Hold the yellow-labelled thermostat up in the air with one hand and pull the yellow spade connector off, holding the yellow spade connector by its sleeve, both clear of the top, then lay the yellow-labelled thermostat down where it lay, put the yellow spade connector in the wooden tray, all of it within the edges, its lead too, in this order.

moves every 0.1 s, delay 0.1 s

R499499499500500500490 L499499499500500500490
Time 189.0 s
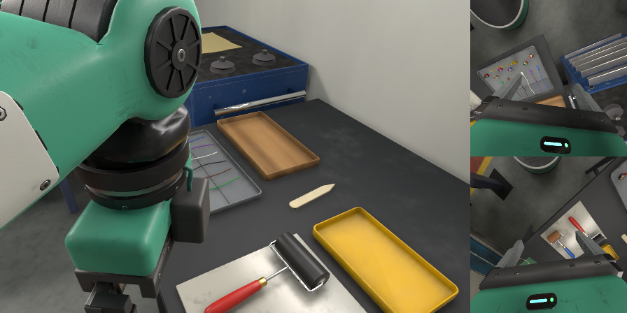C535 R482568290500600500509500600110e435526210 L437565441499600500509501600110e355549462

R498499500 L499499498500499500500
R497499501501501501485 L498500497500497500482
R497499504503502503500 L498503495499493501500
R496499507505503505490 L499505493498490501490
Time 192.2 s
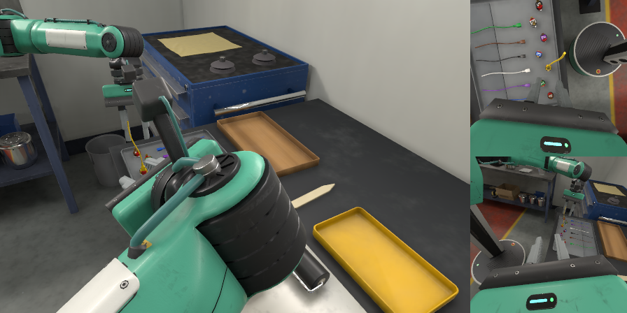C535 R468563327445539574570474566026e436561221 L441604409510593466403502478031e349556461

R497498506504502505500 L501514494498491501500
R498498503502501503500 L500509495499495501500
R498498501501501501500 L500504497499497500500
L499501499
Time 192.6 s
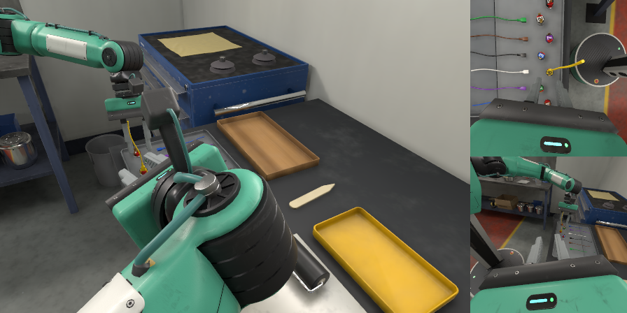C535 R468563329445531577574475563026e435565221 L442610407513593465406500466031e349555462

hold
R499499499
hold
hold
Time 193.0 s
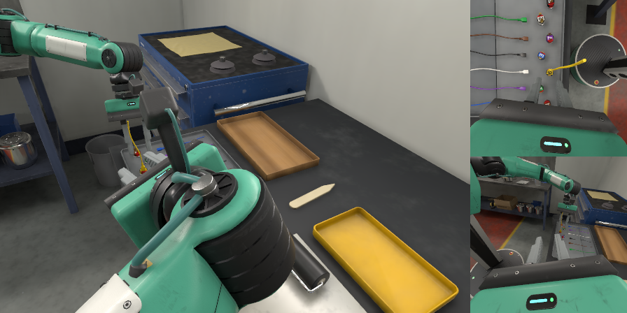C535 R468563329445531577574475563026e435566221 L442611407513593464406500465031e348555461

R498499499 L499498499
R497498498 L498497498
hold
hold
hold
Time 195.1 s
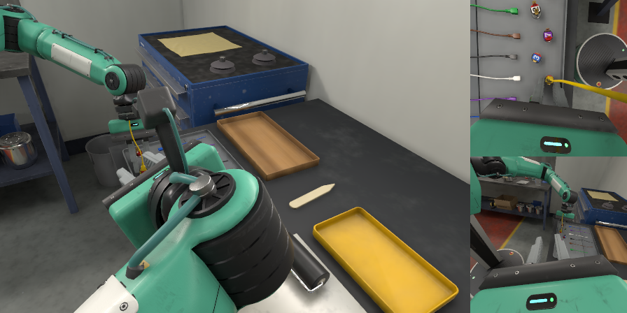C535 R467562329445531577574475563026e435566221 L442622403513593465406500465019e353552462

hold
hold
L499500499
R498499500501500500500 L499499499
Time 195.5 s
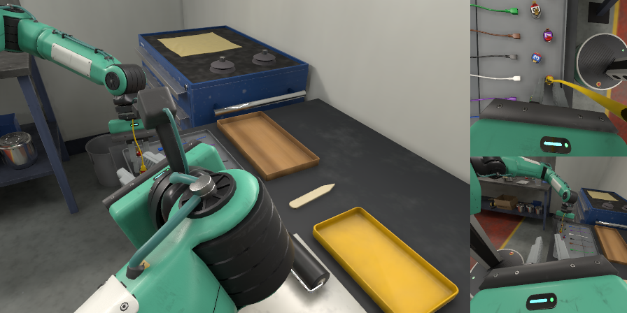C535 R467562329445531577574475563026e435566221 L442622403513593465406500465018e353552462

R497499504502501502500 L499494499
R496499510503502503500 L499486499
R494498519505503506500 L500475496499500499500
R491498528507504509500 L501465491497500499500
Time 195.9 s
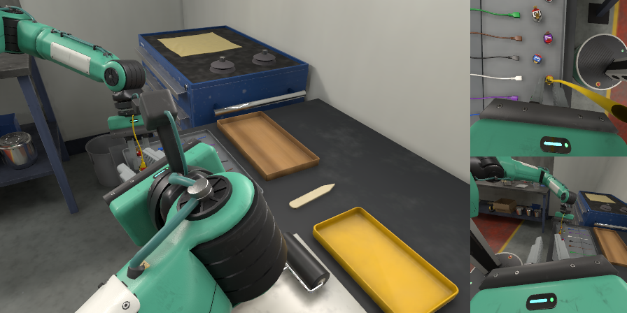C535 R467562332445527579576476560026e434567222 L443618403513593465406500465018e352553462

R490498535509506511500 L503457485495501498500
R489498539510507512500 L505453480493501498500
R489498540511507513500 L506453476492500498500
R489497540511507513500e491525525 L507453474491500497500
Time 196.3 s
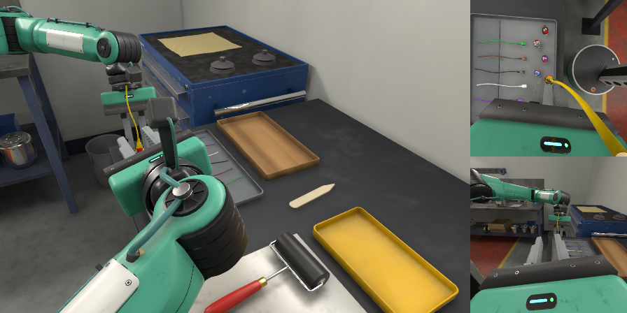C535 R462562348449507586584483551026e432577229 L445599396516589458406500465018e353554462

R489498539511507513500e490525526 L508454473490500496500
R490498538510507513500 L507455473490500497500
R491498534509507512500 L506460475491501497500
R492498529508506509500 L506466478492501497500
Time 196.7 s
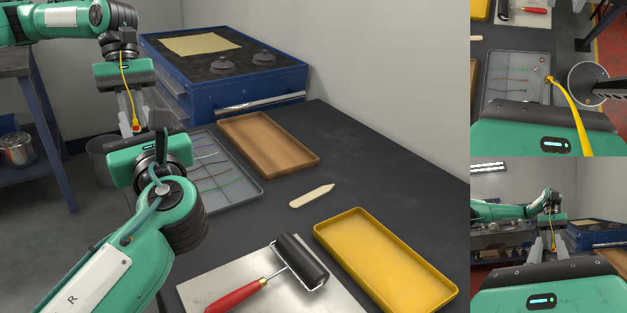C535 R457561366459484590591494540026e427588240 L450580385520582446406500465018e359548462

R494499520506504506500 L504476485494500498500
R496498511504502504500 L501485491
L500493495
R499499500 L499497498499500500500
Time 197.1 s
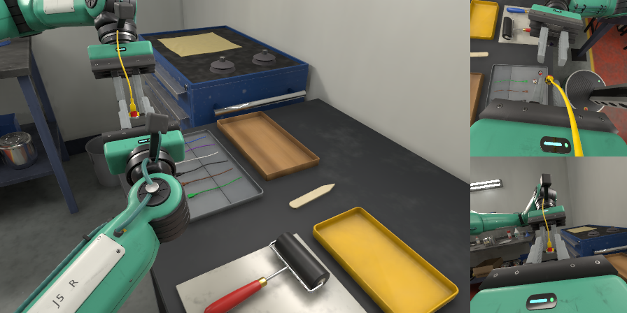C535 R455561374466474590593500536026e423594248 L452571380522577441406500465018e362543462

L499499499
hold
R498499499
hold
hold
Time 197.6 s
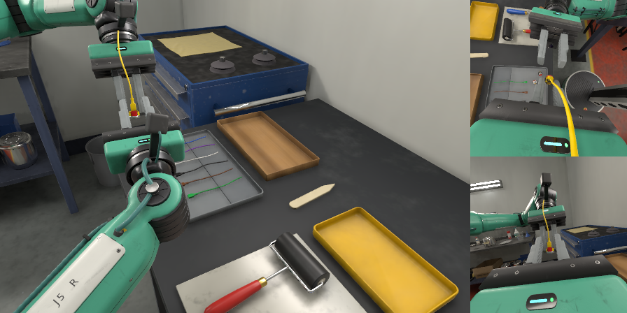C535 R455561374466474590593500536026e422595249 L452571380522577440406500465018e362542462

R498500501500501501500
R496501503499502503500
R495502506499502504500
R494503507499501503500
R495504508
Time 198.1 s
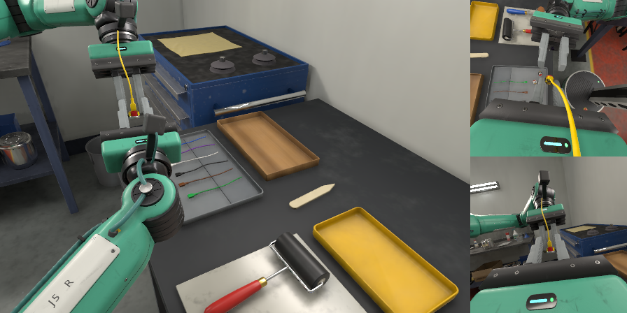C535 R454562375469474591594504533026e422596249 L452571380522577440406500465018e362542462

R496503506500501501500
R497501504
R498500502500500500500
hold
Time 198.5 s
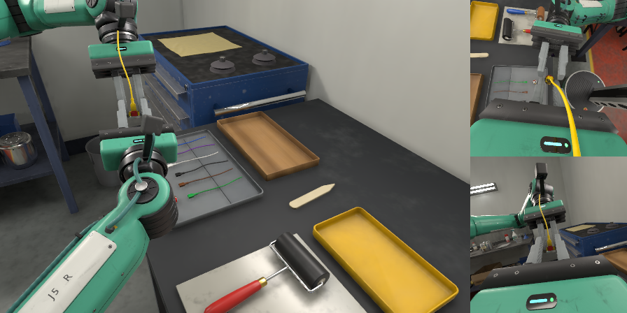C535 R453564378470474592594506532026e421597250 L452571380522577440406500465018e362542462

R498499499
R498499499500500500474
hold
hold
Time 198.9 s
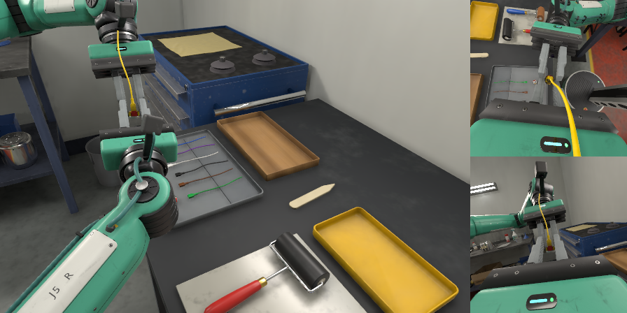C535 R453564379470474592594506533011e421597251 L452571380522577440406500465018e362542462

hold
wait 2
R498495499503497492500
R498492500504496488500
R499491501499502505500
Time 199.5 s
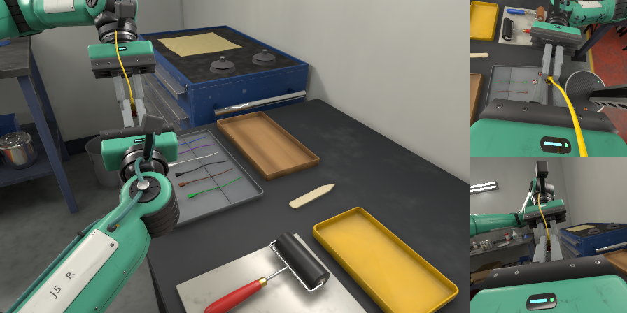C535 R453564379467474591594501534008e421596252 L452571380522577440406500465018e362542462

R500491501494507520500
R498492499500502504500
R497492499507494484500 L497503498502500500500
R499494501503499497500 L498505500
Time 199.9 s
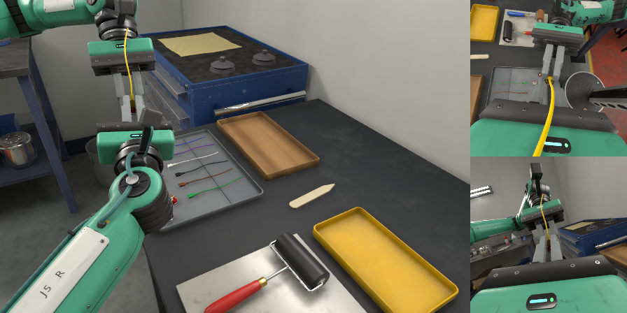C535 R453562379472475593595509531008e422595250 L452569380523576439406500465018e362543462

R500495502496506516500
R498494499501501503500
R497493497507494484500
R499494500503499497500
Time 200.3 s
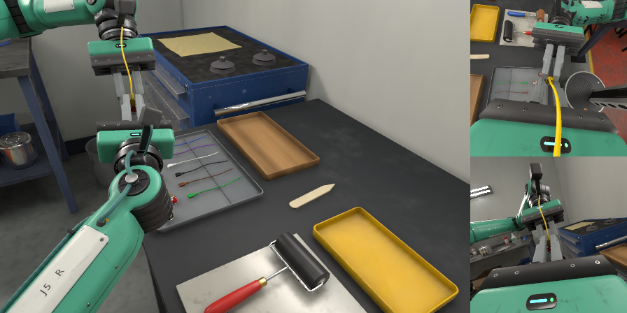C535 R453562379471475593594509532008e422596250 L452569380523576439406500465018e362543462

R500495502496506516500
R498494499501501503500
R497493498507494484500
R499495501503499497500
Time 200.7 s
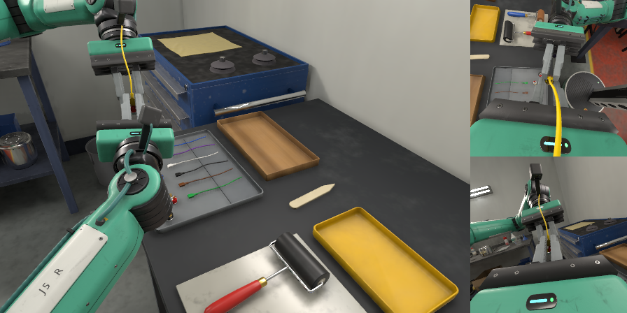C535 R453561379472476593595509531009e422596250 L452569380523576439406500465018e362543462

R501496501496506516500
R499501498499501503500
R497499497506494482500
R498499500504496489500
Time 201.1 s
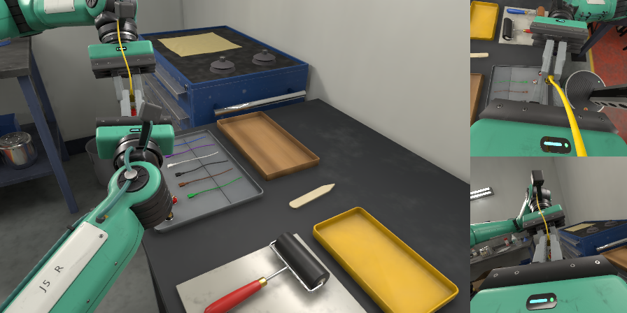C535 R453560379469474591594504533008e421595254 L452571380522577440406500465018e362542462

R499499501498502506500e502498495
R499499499497503509500
hold
hold
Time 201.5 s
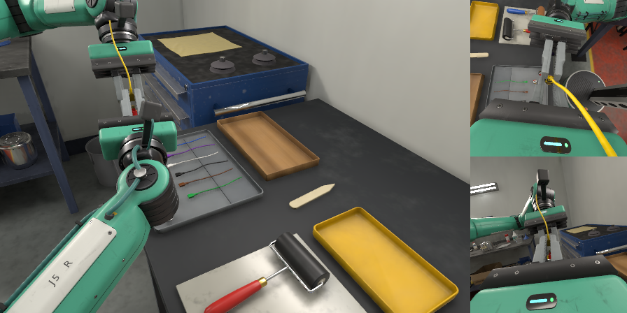C535 R453559379470474592594506533008e422595252 L452571380522577440406500465018e362542462

hold
hold
hold
hold
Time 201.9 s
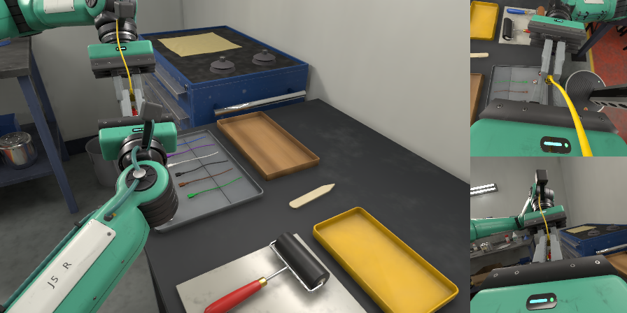C535 R453560380470474592594506533008e422595252 L452571380522577440406500465018e362542462

R501498491501500500500 L498501500501500500500
R503497484503500501500 L498505503502500500500
R504497481508500502500 L497510506503500501500
R504498482512501503500 L496516509505500501500
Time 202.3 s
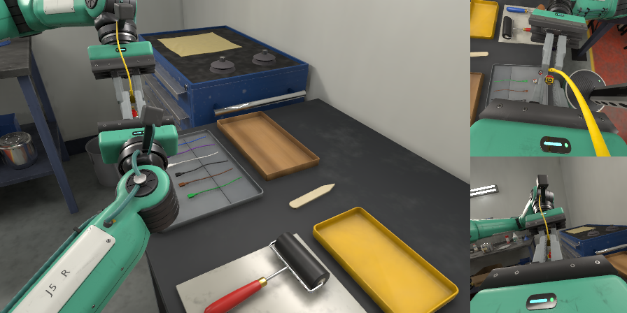C535 R454559376470472591594506533008e421596250 L452572381522578441406500465018e362543462

R503500485513501504500 L494522514507499501500
R502500489511501503500 L493527518509499501500e492508501
R501500493508500502500 L493533521510500502500
R500499495505500501500 L492538523512500503500
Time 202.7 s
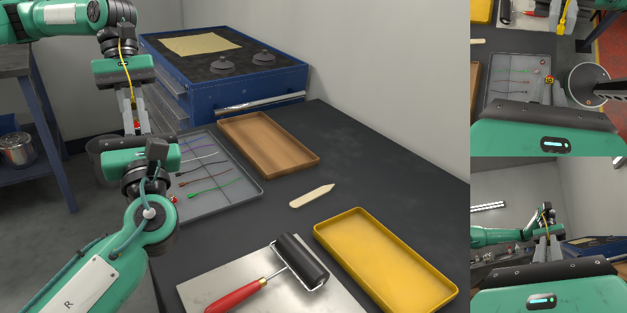C535 R456560370473456586594506532008e414605252 L450582387521583449406502465018e359547462

R500500497 L493540524512499502500
L492541523512499502500
L493539521511499502500
L494537518509500501500
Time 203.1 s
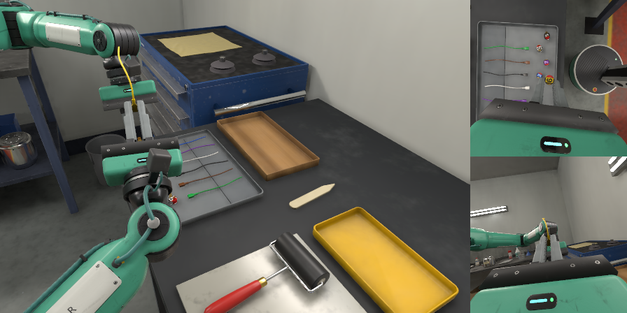C535 R457560369474452584594505533008e412606253 L446600397517592464407503465018e356551462

L495533513507500501500
L496528509505499501500e503492501
L498522505
L498517502501500500500
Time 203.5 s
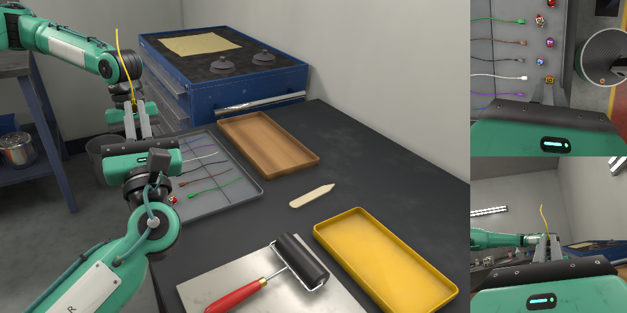C535 R457560369474452584594505533008e412606253 L444615403515595474407504464018e355550462

L499511500
L499506499
L499502499
L498500499500500500510
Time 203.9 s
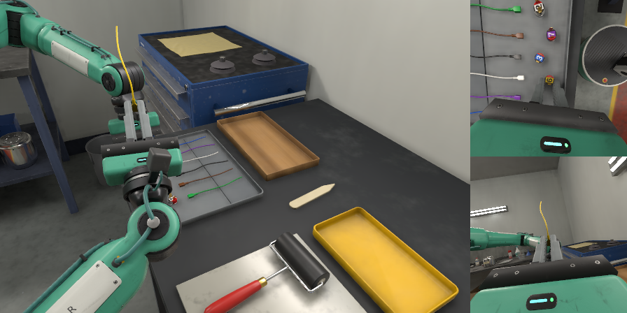C535 R457560369474452584594505533008e412606253 L444621404514596475407505464018e357548462

hold
hold
hold
hold
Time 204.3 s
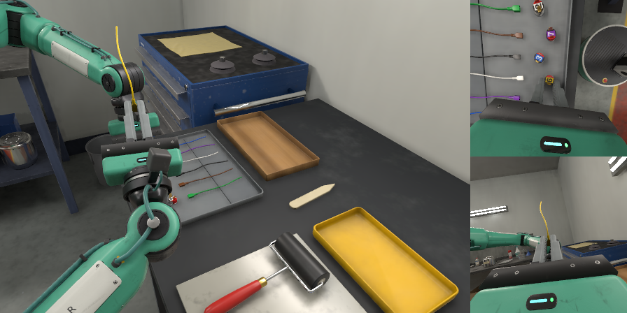C535 R457560369474452584594505533008e412606253 L444621404514596475407505464019e356549462

hold
hold
hold
L499495500
L498489501
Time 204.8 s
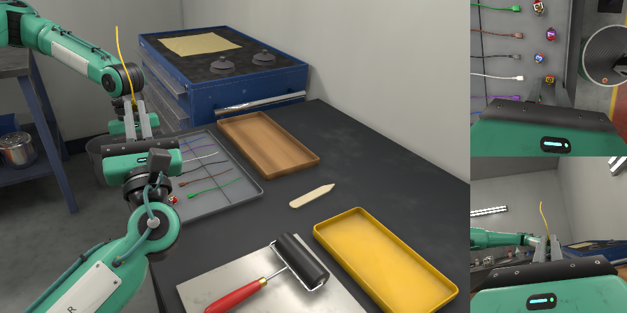C535 R457560369474452584594505533008e412606253 L444621404514596475407504464028e356549462

L497480500499500499500
L498472499498500499500
L500464493494500499500
L503457486489501498500
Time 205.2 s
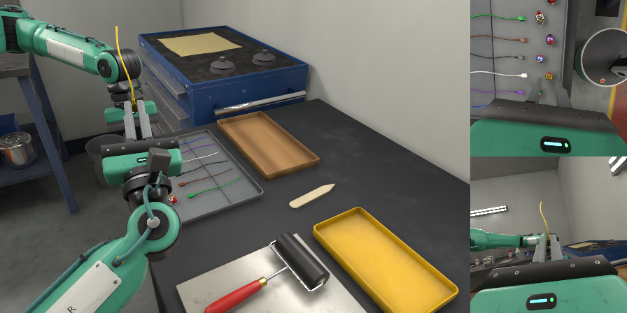C535 R456560369474452584594505533008e412606253 L443612404515595472407505464028e353553462

L505454480486501498500e501502500
L506454477484501498492e503497501
L507455475483501497500
L507456475483501497500
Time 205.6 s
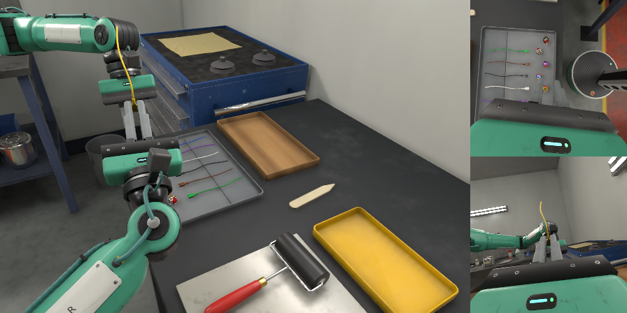C535 R457560369474452584594505533008e412606253 L447592396519586452406501465020e352555462

L507457475483501497500
L507458474482501497500
L506459473482501497500
L506460474483500497500
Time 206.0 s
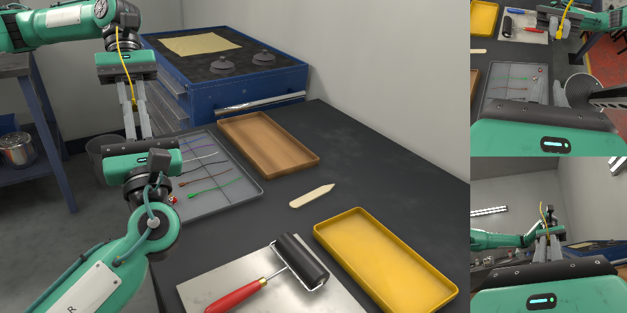C535 R457560369474452584594505533008e412606253 L451574385523569432406497466020e356553462

L506464477484500497500
L505469481486501497500
L503477487490501498500
L501486491494500499500
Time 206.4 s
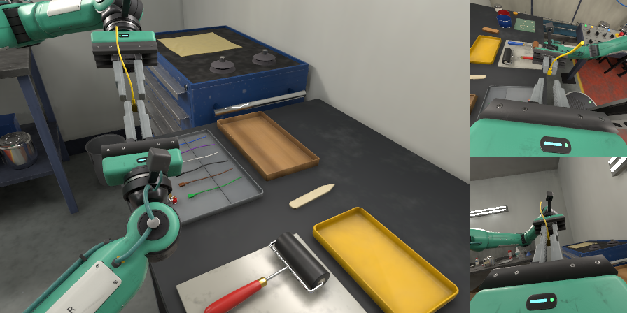C535 R457560369474452584594505533008e412606253 L454560376525552418406495468020e359550462

L500493495
hold
hold
hold
hold
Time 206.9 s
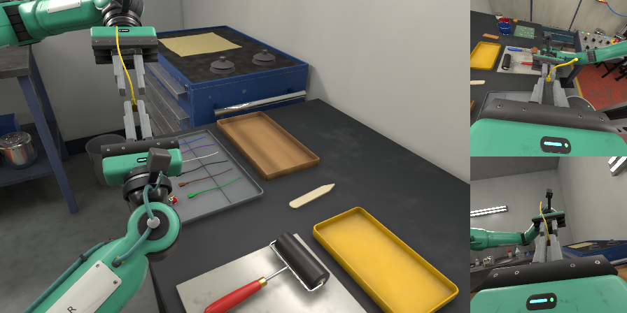C535 R457560369474452584594505533008e412606253 L455557375526549417406494468020e360548462

hold
L498499499
hold
L498499499
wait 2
L499498496
L500498493499499499500
L501498490
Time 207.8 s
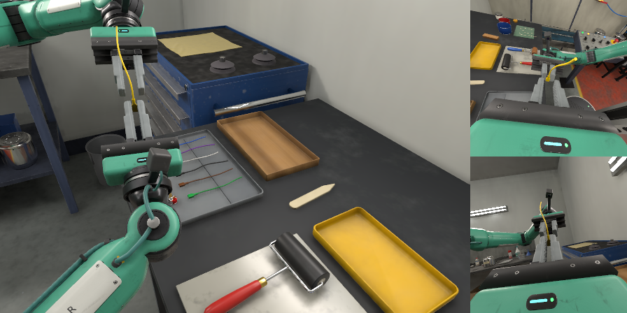C535 R457560369474452584594505533008e412606253 L455557374526549417406494468020e360548462

L502498489499499499500
L502499490
L501501492
L500501494
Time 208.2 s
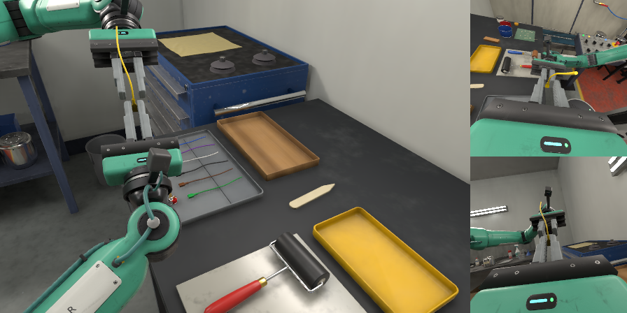C535 R457560369474452584594505533008e412606253 L456557370527547416406495466020e362544462

L499500496
hold
hold
L499499499500500500480
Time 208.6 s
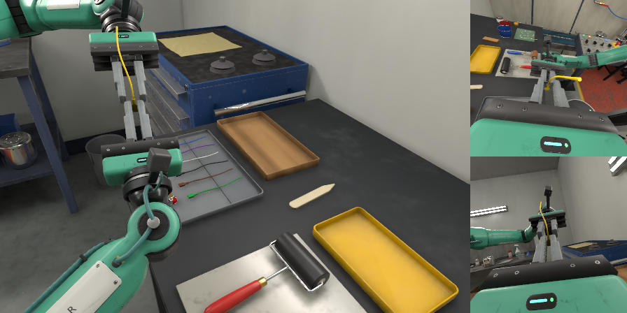C535 R457560369474452584594505533008e412606253 L457558369527547416406495466020e363543462

hold
hold
hold
L498498499
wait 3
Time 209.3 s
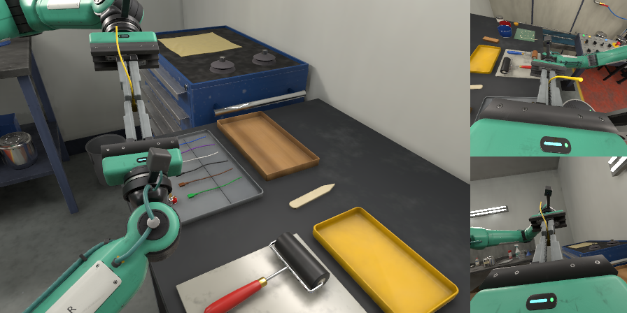C535 R456560369474452584594505533008e412606253 L457558369527547416406495466004e363542462

hold
R499499499500500500515
hold
hold
hold
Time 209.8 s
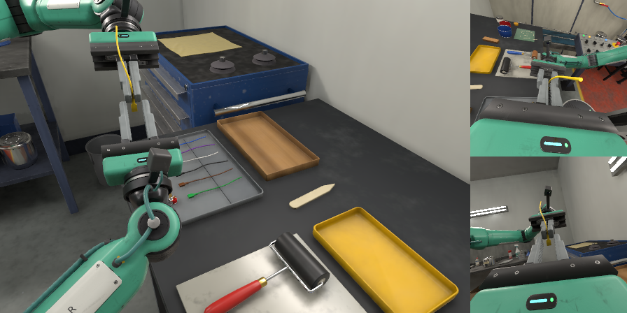C535 R457560369474452584594505533023e412606254 L457558369527547416406495466004e363542462

R498499498 L498499500
R499500496 L498497504
R500501494 L498496510501500500500
R501502489 L504500520506499501500
R503502484 L512506529510498503500
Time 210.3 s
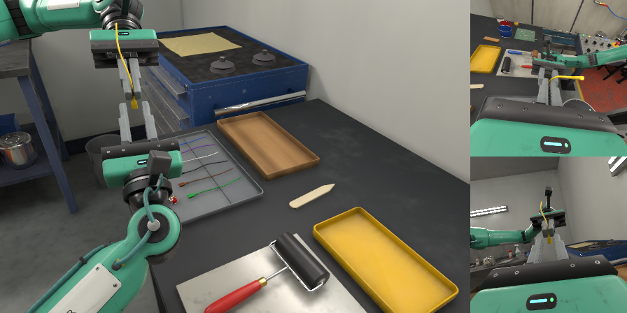C535 R457560368474452584594505533023e412606253 L457557371527548416406495466004e362545462

R505500479 L519513533514498504500
R506499476 L524517535517497504500
R506497476 L526519535518496505500
R505496477 L526520534518496505500e520465494
